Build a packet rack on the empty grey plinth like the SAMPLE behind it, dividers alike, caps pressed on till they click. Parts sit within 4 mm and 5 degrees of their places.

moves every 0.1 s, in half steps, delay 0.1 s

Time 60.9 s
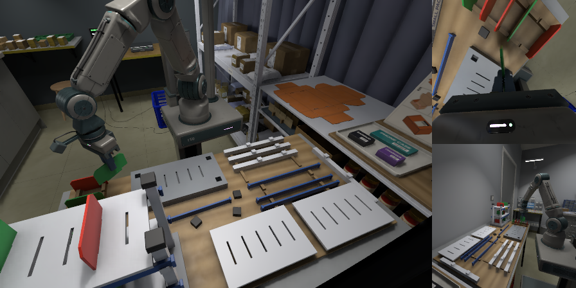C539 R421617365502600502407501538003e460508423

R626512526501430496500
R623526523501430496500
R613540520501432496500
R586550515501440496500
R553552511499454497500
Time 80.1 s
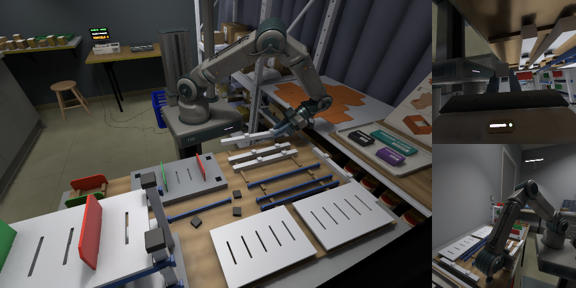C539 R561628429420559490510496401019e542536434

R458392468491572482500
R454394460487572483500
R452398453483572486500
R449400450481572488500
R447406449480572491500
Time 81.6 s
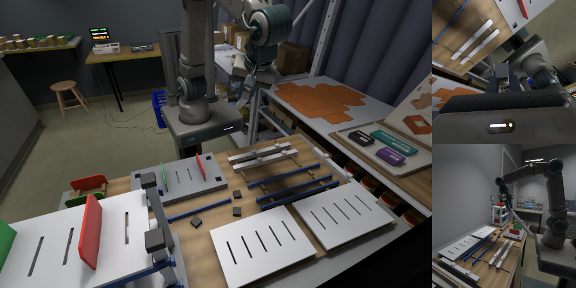C539 R518571392492592539407479530019e485500445

R423468446479570514500
R421472445480570517500
R419474445482572517500
R417478444483572520500
R415480445484570522500
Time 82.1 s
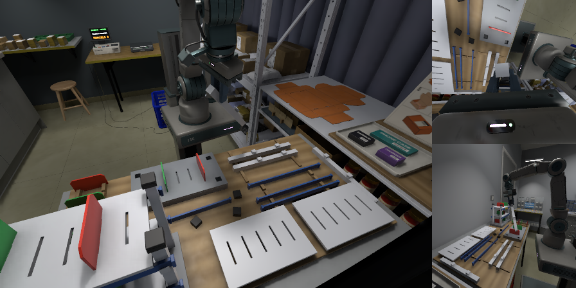C539 R500565379499597526442478578019e480499448

R412484447488570524500
R408488447490570524500
R403496448490570524500
R401500449491570527500
R398508451493570527500
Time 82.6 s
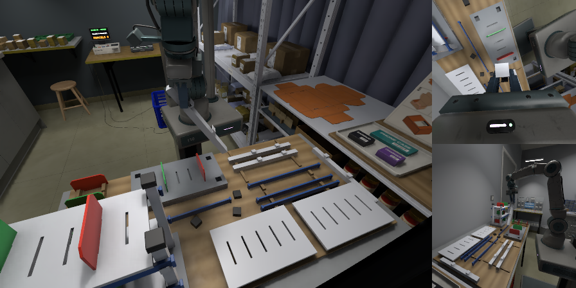C539 R476562366493598518502482598019e479500444

R393516447497570530500
R390528450498568531500
R389536454500568534500
R395540460504568533500
R407540464511568531500
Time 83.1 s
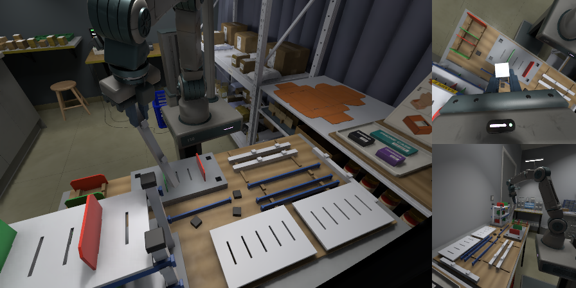C539 R447569353478594527567495574019e480508422

R427538472515564524500
R445536480517560520500
R469528492513548512500
R486524498510536507500
R497522501505520504500
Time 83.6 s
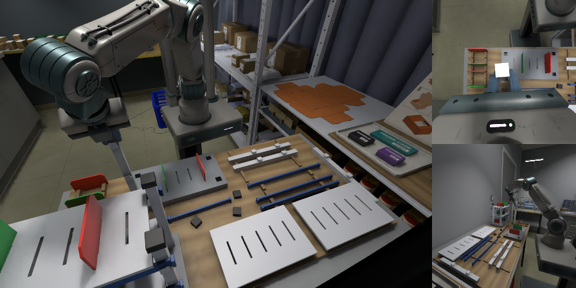C539 R435577348482586548594500535019e478522402

R499522502
R502516501
hold
hold
R500498500
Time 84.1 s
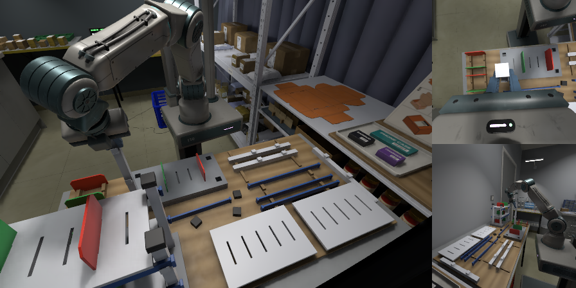C539 R435581349483586549595500532019e478523401

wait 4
R499502502
R501506503
R501510503
R499510502
R500512500
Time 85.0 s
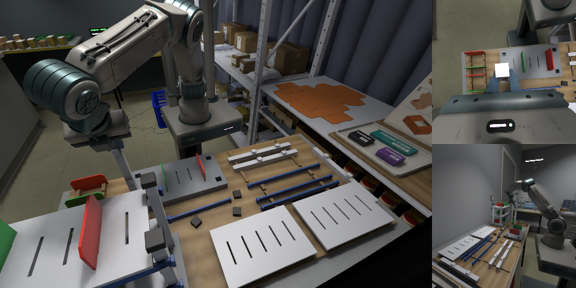C539 R435582349483586549595501532019e479523401

R500512500
R502512501
R502510501
R500510500
R500512500
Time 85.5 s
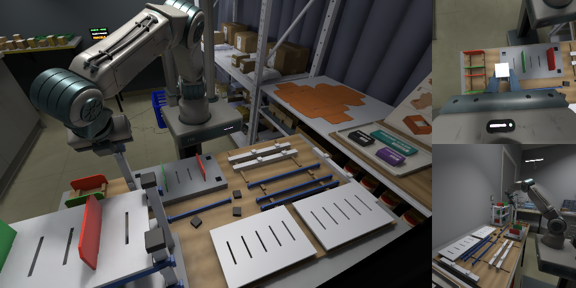C539 R435585349483586549595501532019e479524400

R500512500
R500512500
R500512500
R500510500
R500506500
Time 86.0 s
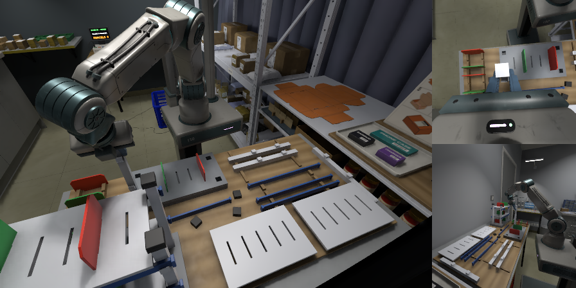C539 R435589349483586549595500532019e479524400

hold
hold
R500502500500500500510
hold
hold
hold
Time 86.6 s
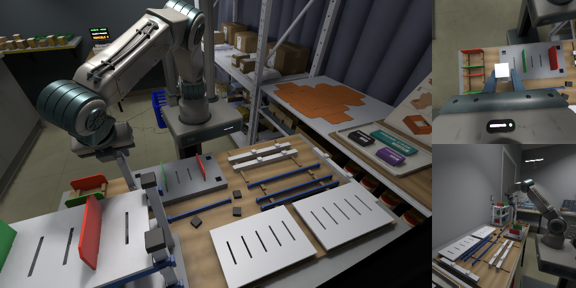C539 R435589349483585549595501532029e479524399

hold
hold
hold
hold
R501480496
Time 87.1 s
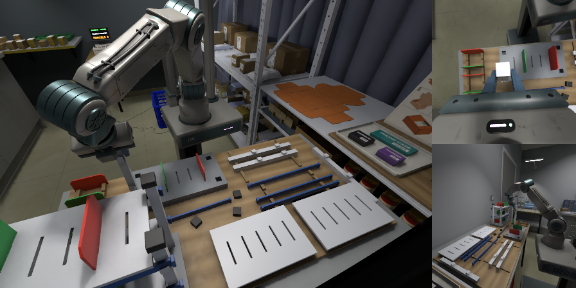C539 R435589349483586549595501532029e479524399

R504458489500496500500
R508430482497484497500
R514414477494466494500
R529406482493446489500
R547412492494432486500
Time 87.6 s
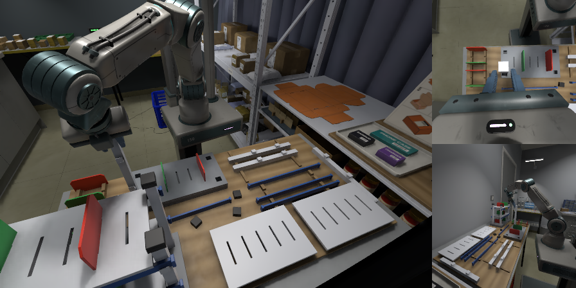C539 R436577346479587545590499543029e479522401

R563426506500426481500e511450564
R572442517506426481500
R577460527510426482500
R584476531511426480500
R589488537512426481500
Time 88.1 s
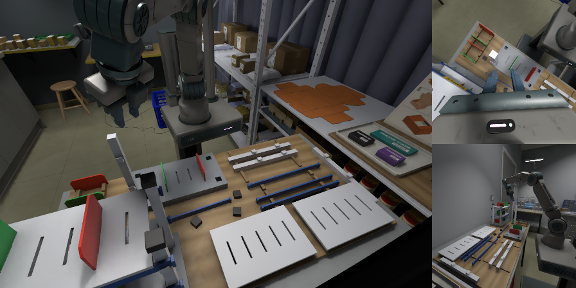C539 R451560348469590529548488587029e482511417

R586498538513426479500
R588508541515428480500
R587514543517428480500
R588520545521428481500
R588522545523428482500
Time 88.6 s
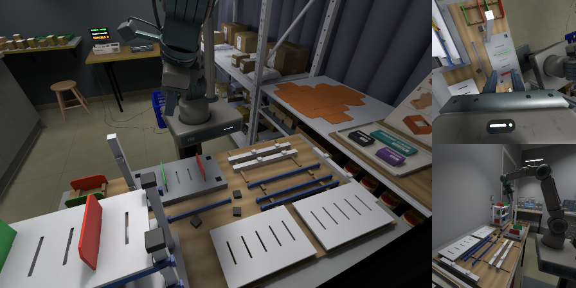C539 R473560358469593520484474595029e484504432

R588526547524428485500
R587528549525428487500
R587532549526428490500
R586536546526430490500
R584540546526428491500
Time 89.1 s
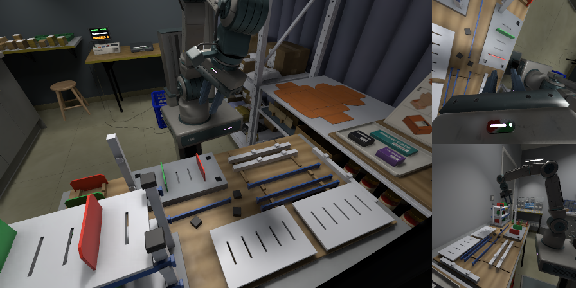C539 R495567369467592519429462559029e486502439

R582544547526428491500
R580550546526428491500
R578554544526428491500
R577558541527428494500
R576564543527428494500
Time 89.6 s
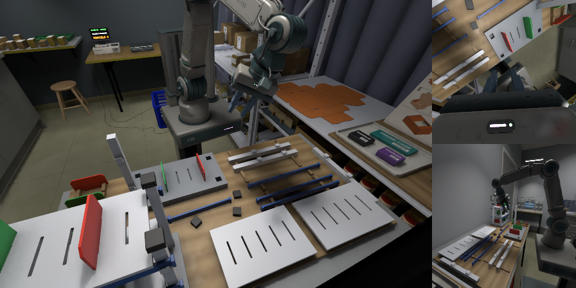C539 R518580382461590517408462489029e492503439

R575570543529430495500
R571574542531430495500
R569578539534432498500
R565580540535432503500
R561582538536432507500
